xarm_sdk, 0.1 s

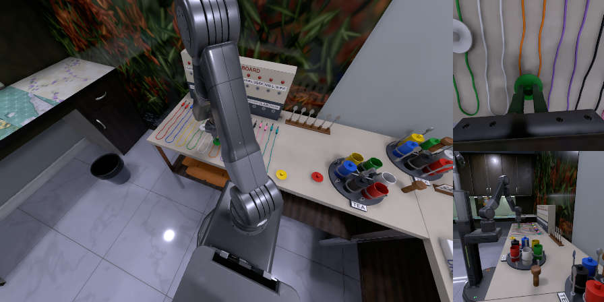R 372 268 41, 0 0 -100, 14 -99 0, 14. Base. Camera -102 29 699, 53 21 -82, 37 -93 0
arm.set_servo_cartesian([372.0, 267.8, 40.9, -179.9, -0.1, 7.8])
arm.set_gripper_position(110)
base.move(0.0, 0.0, 0.0)

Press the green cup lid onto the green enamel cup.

arm.set_servo_cartesian([376.1, 240.0, 60.4, -179.9, -0.1, 7.8])
arm.set_gripper_position(65)
base.move(-0.2, 0.0, 0.0)
